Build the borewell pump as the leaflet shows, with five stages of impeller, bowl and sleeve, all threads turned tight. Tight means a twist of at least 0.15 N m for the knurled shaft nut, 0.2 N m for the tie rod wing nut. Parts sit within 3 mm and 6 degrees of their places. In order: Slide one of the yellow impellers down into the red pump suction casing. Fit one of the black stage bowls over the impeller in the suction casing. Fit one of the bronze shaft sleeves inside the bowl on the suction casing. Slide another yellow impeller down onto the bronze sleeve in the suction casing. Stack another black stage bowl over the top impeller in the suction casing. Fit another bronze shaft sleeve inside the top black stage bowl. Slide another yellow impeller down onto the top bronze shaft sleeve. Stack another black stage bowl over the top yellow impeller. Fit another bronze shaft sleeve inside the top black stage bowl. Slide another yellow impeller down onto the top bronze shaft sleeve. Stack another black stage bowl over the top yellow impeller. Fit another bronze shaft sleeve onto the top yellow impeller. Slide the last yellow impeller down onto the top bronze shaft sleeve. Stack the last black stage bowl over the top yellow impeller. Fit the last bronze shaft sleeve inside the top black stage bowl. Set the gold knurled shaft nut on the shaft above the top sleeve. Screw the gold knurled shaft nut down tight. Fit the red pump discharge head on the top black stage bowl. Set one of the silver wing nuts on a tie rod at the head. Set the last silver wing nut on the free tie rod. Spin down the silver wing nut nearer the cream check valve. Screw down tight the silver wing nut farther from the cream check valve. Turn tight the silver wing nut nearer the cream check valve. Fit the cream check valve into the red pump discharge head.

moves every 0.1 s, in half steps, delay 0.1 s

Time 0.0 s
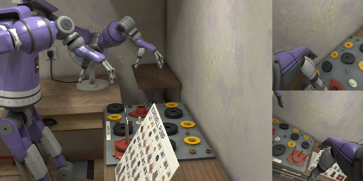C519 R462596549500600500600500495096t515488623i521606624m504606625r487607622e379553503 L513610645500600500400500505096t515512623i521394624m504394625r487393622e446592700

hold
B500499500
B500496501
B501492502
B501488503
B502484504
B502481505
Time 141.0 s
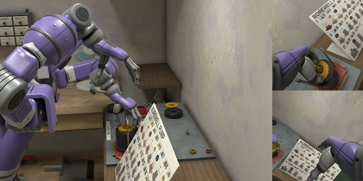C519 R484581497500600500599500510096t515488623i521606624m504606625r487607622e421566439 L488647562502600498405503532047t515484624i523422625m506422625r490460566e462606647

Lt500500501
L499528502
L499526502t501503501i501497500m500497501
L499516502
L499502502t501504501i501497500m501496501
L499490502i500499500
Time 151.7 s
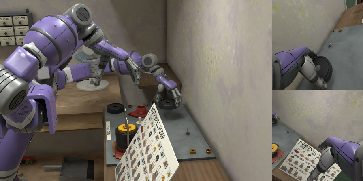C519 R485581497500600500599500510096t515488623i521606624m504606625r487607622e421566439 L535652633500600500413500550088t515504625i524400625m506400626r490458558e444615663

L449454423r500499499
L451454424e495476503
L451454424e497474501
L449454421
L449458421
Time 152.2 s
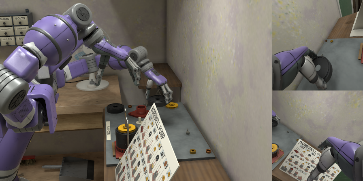C519 R485581497500600500599500510096t515488623i521606624m504606625r487607622e421566439 L521639612501600500413501550088t515504625i524400625m506400626r490457556e440609665

L448458419
L446466418
L446476418
L445482416e530476478
L445488416e532472470
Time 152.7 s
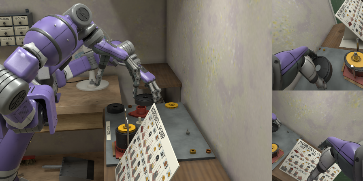C519 R485581497500600500599500510096t515488623i521606624m504606625r487607622e421566439 L506630590500600500413500550088t515504625i524400625m506400626r490457556e445604662

L445494416e536472465
L446500418
L449502421
L462502440
L475500461
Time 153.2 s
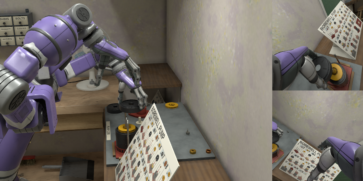C519 R485581497500600500599500510096t515488623i521606624m504606625r487607622e421566439 L492628567500600500413500550088t515504625i524400625m506400626r490457556e455598652

L486500483
hold
hold
hold
L502510501
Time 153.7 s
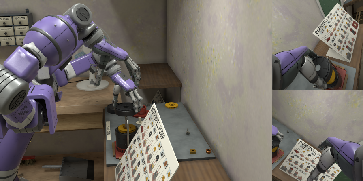C519 R485581497500600500599500510096t515488623i521606624m504606625r487607622e421566439 L488629562500600500413500550088t515504625i524400625m506400626r490457556e458596649

L500526500
L500546500
L500560500
L500560500
L500550500e499520502
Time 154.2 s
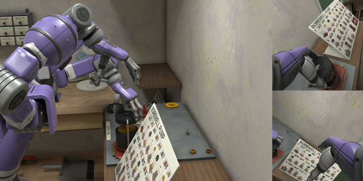C519 R485581497500600500599500510096t515488623i521606624m504606625r487607622e421566439 L488639562500600500413500550088t515504625i524400625m506400626r490457556e459602649

L500536500e499514502
L500526500
L500520500
L500512500
L500508500
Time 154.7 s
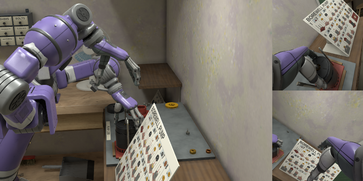C519 R485581497500600500599500510096t515488623i521606624m504606625r487607622e421566439 L488648562500600499413500550088t515504625i524400625m506400626r490457556e459607650

Lt500487501i500509501m500505500
Lt500496501i500503501m500501500
Lt500500501i500499500m500499500
Lt500501500i500498500m500498500
Lt500501500i500498500m500498500
Lt500501500i500498500m500497500
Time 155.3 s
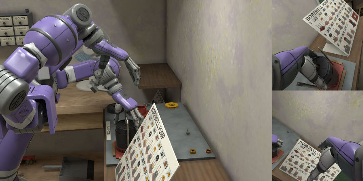C519 R485581497500600500599500510096t515488623i521606624m504606625r487607622e421566439 L488648562500600500413500550093t515507625i524398625m506399626r490457556e459607650

Lt501505499i499496499m500496500r500501501
Lt501505498r500501505
Lm500498500
Lr500501505
Lt499501500r500501505
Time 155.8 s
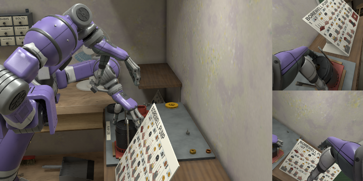C519 R485581497500600500599500510096t515488623i521606624m504606625r487607622e421566439 L488648562500600500413500550096t516512623i523394624m506394626r490458560e459607650

hold
Lr500501503
Li501501500
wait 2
Lt500495502i500509502m500505500
Lt500489502m500511500
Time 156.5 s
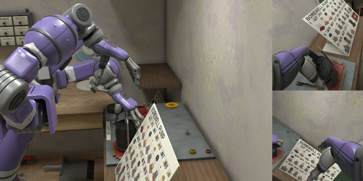C519 R485581497500600500599500510096t515488623i521606624m504606625r487607622e421566439 L488648562500600500413500550096t515513623i524395624m506394626r490460566e459607650

Lt500489501i500508501
Lt500499500i499500500m500504500
Lt500495502i499502501m500501500
Lt500488503i499506501m500504500r500500498
Lt500480503i500509501m500507500r500500497
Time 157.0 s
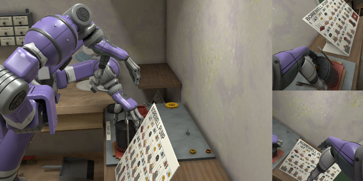C519 R485581497500600500599500510096t515488623i521606624m504606625r487607622e421566439 L488648562500600500413500550092t515508624i524401625m506402625r490460566e459607650

Lt501480502i500510501m500508500
Lt501481502m500509500r500500497
L497500501t500483502r500500497
L496500501
Li499510502r500499497
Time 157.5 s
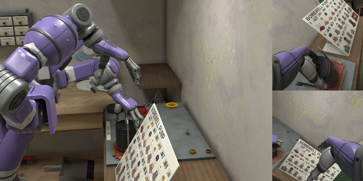C519 R485581497500600500599500510096t515488623i521606624m504606625r487607622e421566439 L488648562500600500413500550089t515505625i524401625m506401625r490460561e459607650

Lt500492501i500505501m500505500r500500499
Lt501500500i500501500m500500501r500500501
Lt500501500i500499500m500499500
Lt500501500i500498500m500498500
Lt500501500i500498500m500498499r500500501
Lt500502500i500498500m500497500
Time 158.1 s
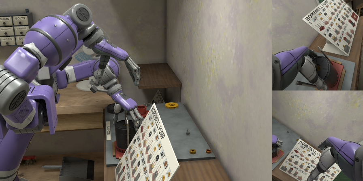C519 R485581497500600500599500510096t515488623i521606624m504606625r487607622e421566439 L488648562500600500413500550095t515508624i524398625m506399625r490460561e459607650

Lt500504499i500495499m500495500r500500502
Lr500500503
Lr500500504
Li499500500m500499500
hold
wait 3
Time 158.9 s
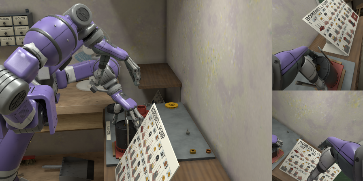C519 R485581497500600500599500510096t515488623i521606624m504606625r487607622e421566439 L488648562500600500413500550096t515512623i523394624m506394625r490460565e459607650

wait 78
L500484500
L500462500
L500432500
L500412508t500493501i500506501m500503500
L501422536500508500500t500488501i500512501m500508500e467464525
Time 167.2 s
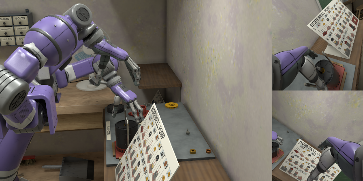C519 R485581497500600500599500510096t515488623i521606624m504606625r487607622e421566439 L488638562500600499413500550096t515512623i523394624m506394625r490460566e458603650

L501442570500516500500t500485501i500514501m500512500
L502468595500520500500t500488500i500512500m500512500
L501490605500520500500t500488500i500512500m500512500
L502504608500520500500t500486500i500512500m500512500
L502512608502520501500t500485500i500512500m500512500
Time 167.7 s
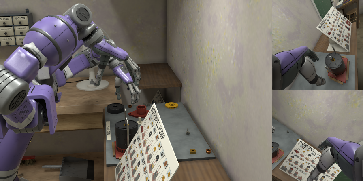C519 R485581497500600500599500510096t515488623i521606624m504606625r487607622e421566439 L488627584500600499422501563063t515491624i523415625m506411625r490460566e442602663

L500518607502522501500t500488500i500512500m500512500
L501524605502524501500t500492500i500505500m500512500e418516533
L501528603502524501500t500498500i500505500m500505500
L502532601500522500500t500498500i500503500m500505500
L502538601500522500500t500498499m500502499
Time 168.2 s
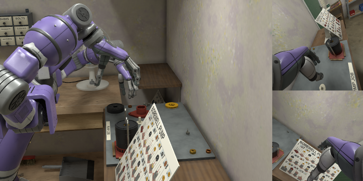C519 R485581497500600500599500510096t515488623i521606624m504606625r487607622e421566439 L488633613500600500437500577035t515477624i523428625m506427625r490460566e420608673

L501540603502522501500t500499500m500502500
L500538599502522501500t500496499i500503499m500502499
L502540601502522501500t501491498i500505499m500504499r500500498
L502540601503522499500t500501500i501500500m500501500r500500501
L502538599503522499500i500498501
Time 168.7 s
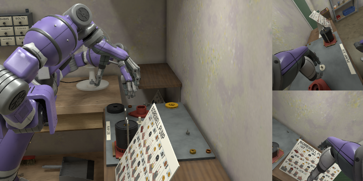C519 R485581497500600500599500510096t515488623i521606624m504606625r487607622e421566439 L488644641500600499454500589023t515471623i523433625m506431624r490460565e410611675

L500538599502520501500
L500538599502520501500i500499500
L500536599502522501500e533502496
L502536593502520501500
L503536576503518499500
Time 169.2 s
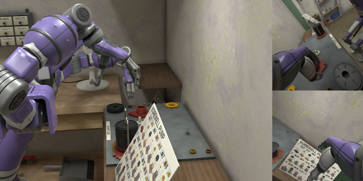C519 R485581497500600500599500510096t515488623i521606624m504606625r487607622e421566439 L488654668500600499472501596030t515476624i524430625m506430625r490460566e414613675

L503542556502514501500
L502540534502508501500
L502536515
L501522504
hold
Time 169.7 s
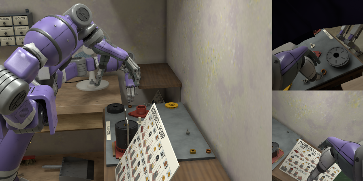C519 R485581497500600500599500510096t515488623i521606624m504606625r487607622e421566439 L489664679500600499480501598031t515476624i524430625m506430625r490460566e423616673

hold
L500508500
L498520499
L498528499
L500530500503498499500
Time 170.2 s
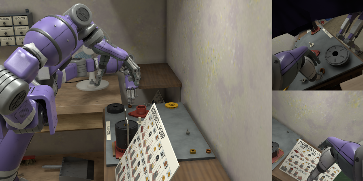C519 R485581497500600500599500510096t515488623i521606624m504606625r487607622e421566439 L489667679500600500480500598031t515476624i524430625m506430625r490460566e422617673

L500528500
L499522502
hold
L500504500
hold
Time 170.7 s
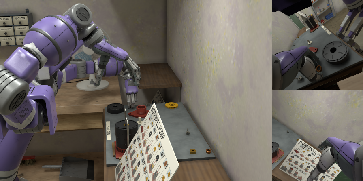C519 R485581497500600500599500510096t515488623i521606624m504606625r487607622e421566439 L489673679500600501479499598030t515476624i524431625m506430625r490460566e422619673

Lt500495500i500505500m500505500
Lt500489500i500510500m500510500
Lt500498500i500501500m500501500r500500499
Lt501493499i499503499m500503499r500500498
Lt501489497i499505498m500505498r500500497
Lt501486496i499508498m500507498r500500497
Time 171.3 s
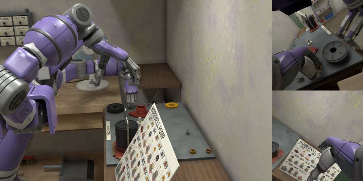C519 R485581497500600500599500510096t515488623i521606624m504606625r487607622e421566439 L489673679500600501479499598017t515468624i523436625m506436625r490460565e422619673

Lr500500497
Lr500500497
L500490500r500500497
L500476500r500499497
L499458489m500506498r500499497
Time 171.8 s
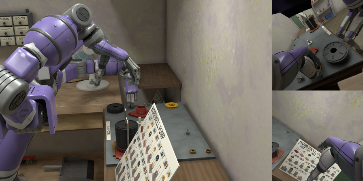C519 R485581497500600500599500510096t515488623i521606624m504606625r487607622e421566439 L489671679500600501479499598014t515466623i524437625m506437625r490459560e422618673

L501440471500496500500
L500434446500492500500r500499498
L499446422499488502500
L499456410498484499500
L500460406498484499500r500499499
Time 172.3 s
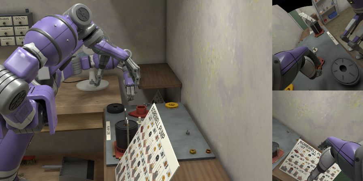C519 R485581497500600500599500510096t515488623i521606624m504606625r487607622e421566439 L489657665500600501472499596014t515467623i524437625m506438625r490458557e416615674

L501460404498484499500
L500458401498484499500
L499458403498484499500e495486503
L499458403498484499500
L501458404498484499500
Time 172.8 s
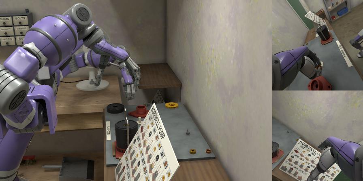C519 R485581497500600500599500510096t515488623i521606624m504606625r487607622e421566439 L488645639501600501458499591014t515467623i524437625m506438625r490457556e411612675

L501460404497484501500
L501460402497484501500
L499462403500484500500
L500466401500482500500e550486488
L500472401498482499500e553482485
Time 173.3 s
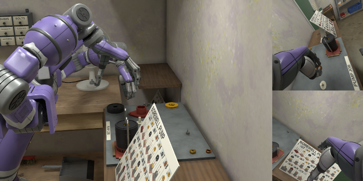C519 R485581497500600500599500510096t515488623i521606624m504606625r487607622e421566439 L488635613500600502445499583014t515467623i524437625m506438625r490457556e419610674

L501478398498482499500e564482478
L499486395498484499500e572482470
L500492393498484499500
L499498395498484499500
L501502398500484500500
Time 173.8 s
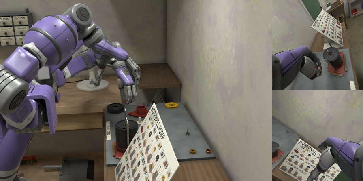C519 R485581497500600500599500510096t515488623i521606624m504606625r487607622e421566439 L488631584500600501432499574014t515467623i524437625m506438625r490457556e437605667

L500502399500482500500
L500502414498484499500e565472439
L498502439498490499500
L499500468498494499500
L500500487
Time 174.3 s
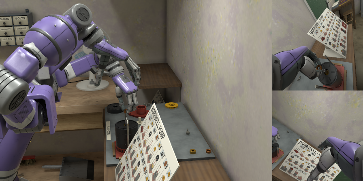C519 R485581497500600500599500510096t515488623i521606624m504606625r487607622e421566439 L488631562500600501424500565014t515467623i524437625m506438625r490457556e456599652

hold
Lt502490497
hold
L499508504
L498520506
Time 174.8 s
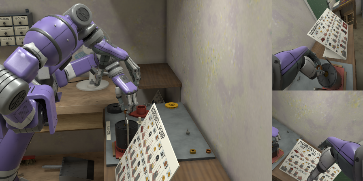C519 R485581497500600500599500510096t515488623i521606624m504606625r487607622e421566439 L488631562500600500423500564014t516467624i524437625m506438625r490457556e457599650

L498530506
L499534504
L497534501
L497536501
L497534501
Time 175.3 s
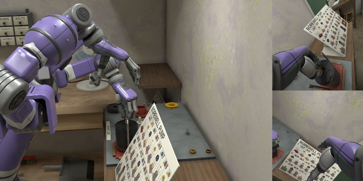C519 R485581497500600500599500510096t515488623i521606624m504606625r487607622e421566439 L488639563500600500423500564014t516467624i524437625m506438625r490457556e456603652

L497528501
L497518501
hold
Lt500495499i499503499m500503499
Lt500501500i500501500m500501500
Li500499500m500499500
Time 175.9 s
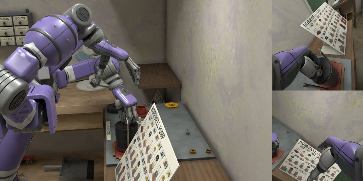C519 R485581497500600500599500510096t515488623i521606624m504606625r487607622e421566439 L488644563501600500423500564014t516467623i524437625m506438625r490457556e456607653

Lt500502500i500498500m500499500
Lt500502500i500498500m500498500
Lt500503500i500497500m500497500
L500502500t500508500i500493500m500493500r500501504
Lt500510501i500492501m500493500r500501505
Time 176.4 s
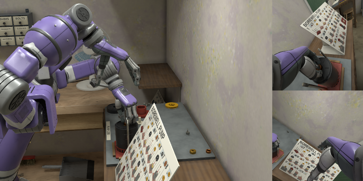C519 R485581497500600500599500510096t515488623i521606624m504606625r487607622e421566439 L487644563501600500423500564019t516469623i524434625m506435625r490457556e456607653

Lt499510501i500492501m500493500r500501505
Lt499508501i500494501r500501505
Lm500500501r500501504
Lt500502500i500499500m500502500r500501504
Lt500495500i500501500m500501500
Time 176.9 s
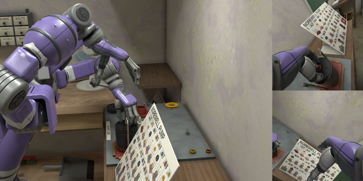C519 R485581497500600500599500510096t515488623i521606624m504606625r487607622e421566439 L487644563501600500423500564038t515480624i524427625m506427625r490459564e456607653

Lt501489499i500505500m500503499r500500499
Lt501484497i499507499m500505498r500500497
L500504500t501485496i499508498m500506498
Lt499507501i500499500m500499501r500501502
L500500500i501496501
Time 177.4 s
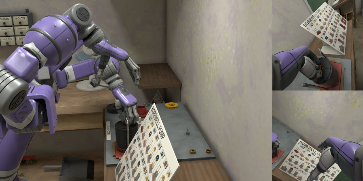C519 R485581497500600500599500510096t515488623i521606624m504606625r487607622e421566439 L487644563501600500423500564019t516466622i523433624m506433623r490459563e456607653

L503498499t499513503
L503500497499500502500i501496501
L501506498t500505501
Li500499500
Li500501500
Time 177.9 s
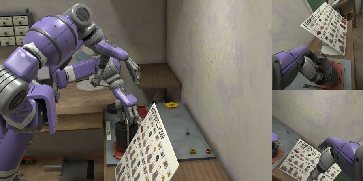C519 R485581497500600500599500510096t515488623i521606624m504606625r487607622e421566439 L488644562500600500423500564034t514478625i524428626m506430625r490460566e457607652

L500508500t501503500i500501500
L503508499
Lt501502500
Lt501501500
L499504502t501500500
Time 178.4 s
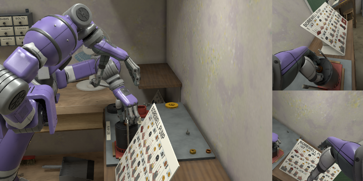C519 R485581497500600500599500510096t515488623i521606624m504606625r487607622e421566439 L488644562500600500423500564035t514479624i524430625m506430625r490460566e457607652

L499500502m500499500
L500498500t501499500
hold
Lt500498500
hold
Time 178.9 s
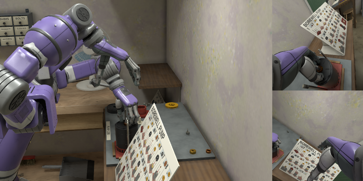C519 R485581497500600500599500510096t515488623i521606624m504606625r487607622e421566439 L488644562500600500423500564034t515478624i524429626m506429625r490460566e457607652

hold
L499492502
L497484503t500497500i500504500m500503500
Lt500492500i500506500m500508500
L498496499t500490500i500506500m500510500
Lt500496500i500506500m500505500
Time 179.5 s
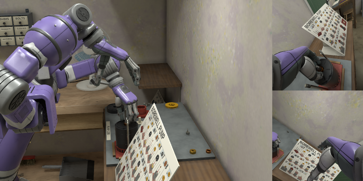C519 R485581497500600500599500510096t515488623i521606624m504606625r487607622e421566439 L488642563500600500423500564024t515473624i524434626m506434625r490460566e456606652

L500500500t500496500i500505500m500504500
Lt500498499i499503499m500502499
Lt500493498i499503499m500504499r500500497
Lt499500500i500501500m500501500r500499500
L500502500t500497500i500502500m500502500r500499499
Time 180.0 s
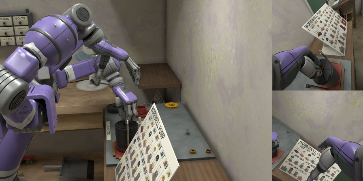C519 R485581497500600500599500510096t515488623i521606624m504606625r487607622e421566439 L488642563500600500423500564010t516465623i523440625m506440625r490460564e457606652

L500506500t500497499i500503499m500502499r500499498
L500510500t500501500i500499500m500499500r500500501
L500514500e497498503
L500514500t499503501e497498503
L500508500e499504502
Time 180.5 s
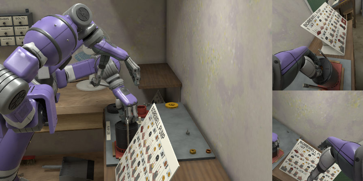C519 R485581497500600500599500510096t515488623i521606624m504606625r487607622e421566439 L488644563500600500423500564011t515466624i523440625m506439625r490460566e456606652

hold
L500498500t500498500i500501500m500501500
L500494500t501496499m500502499r500500499
Lt501500500i500499500m500499500
Lt500508500i500493500m500493500r501500500
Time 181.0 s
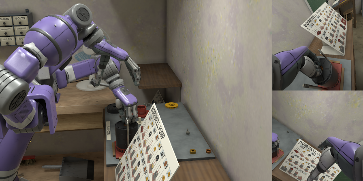C519 R485581497500600500599500510096t515488623i521606624m504606625r487607622e421566439 L488644563500600500423500564009t515464624i523440625m506440625r490459565e456606652

Lt500512501i500490501m500490501r500500501
Lt500511500i500491500m500491500
Lt500506500m500495500
hold
hold
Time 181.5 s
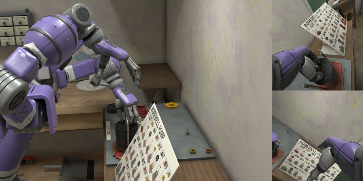C519 R485581497500600500599500510096t515488623i521606624m504606625r487607622e421566439 L488644562500600500423500564033t515477624i523429625m506429625r490459566e456606652

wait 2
L500484500t500504500i500497500m500497500
L501464503t500509500i500491500m500491500
L504438508t500514500i500486500m500486500
L510422520t500517500i500483500m500483500
L524438550500492500500t500515500i500485500m500486500
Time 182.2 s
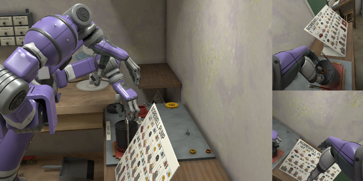C519 R485581497500600500599500510096t515488623i521606624m504606625r487607622e421566439 L488636563500600500423500564049t515485624i524421625m507421625r490459566e456603652

L538466579500482500500i500491500m500491500e458492535
L547488592500480500500e451504541
L546498594500482500500e453510538
L548506595502482501500
L548510595502482501500
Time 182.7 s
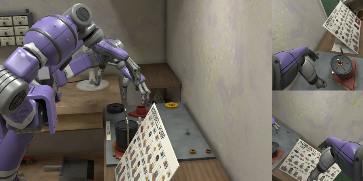C519 R485581497500600500599500510096t515488623i521606624m504606625r487607622e421566439 L498627583500600500415500553079t515500624i524406625m507406625r490459566e446601661

L546516594501482498500
L547520592501482498500
L545524592500482500500
L545528592500480500500
L545532590503480499500e482508509
